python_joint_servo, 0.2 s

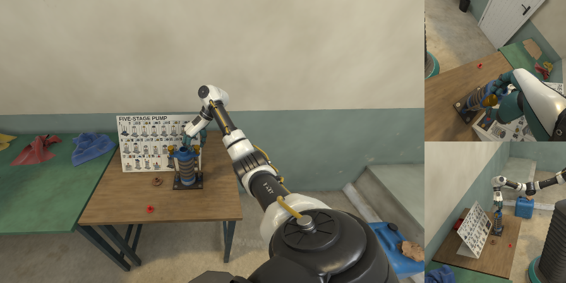R joints 44 33 70 67 -109 -70, 521 -382 242, 0 1 -100, 27 96 1, 32, tips 15 23 124, 24 70 125, 7 71 125, -10 40 66, -21 39 59. Torso joints 444. Base. Head -42 41. Camera 57 -61 756, 56 -50 -65, -67 -75 0
arm.servo_j([0.773, 0.585, 1.229, 1.161, -1.906, -1.216])
arm.gripper.move(0.032)
arm.move_thumb(0.015, 0.023, 0.124)
arm.move_index(0.024, 0.070, 0.125)
arm.move_middle(0.007, 0.071, 0.125)
arm.move_ring(-0.010, 0.040, 0.066)
arm.move_little(-0.021, 0.039, 0.059)
torso.move(0.444)
base.move(0.000, 0.000, 0.000)
head.move(-0.728, 0.709)

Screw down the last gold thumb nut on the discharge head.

arm.servo_j([0.773, 0.584, 1.229, 1.157, -1.905, -1.213])
arm.move_ring(-0.010, 0.040, 0.065)
